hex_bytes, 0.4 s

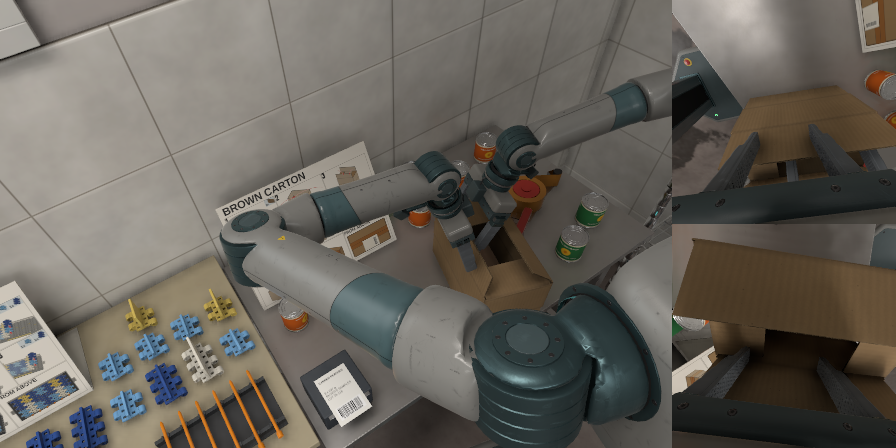R 203 892 705, -37 93 -9, 23 0 -97, 110. L 190 850 631, 28 96 7, -23 0 97, 80. Base. Camera 1077, -8 76 65, 99 10 0

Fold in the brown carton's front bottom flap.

5C375C8EC800800800243A578AB754800800800603800800800
